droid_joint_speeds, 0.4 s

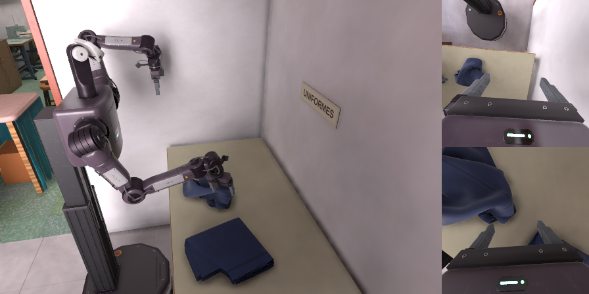R joints 18 -7 -5 87 -6 -91 -41, 584 -118 134, 24 11 -96, 79 -60 13, 93. L joints 20 141 -7 119 -80 51 111, 313 419 485, 0 0 -100, 0 100 0, 110. Torso joints 834. Base. Camera 385 -1174 1033, 15 84 -52, 98 -19 -1

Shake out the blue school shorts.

[-0.01, -0.02, 0.04, -0.01, -0.03, 0.01, -0.01, 0.21, 0.00, 0.00, 0.00, 0.00, 0.00, 0.00, 0.00, 0.00, 0.000, 0.000, 0.000, 0.000]
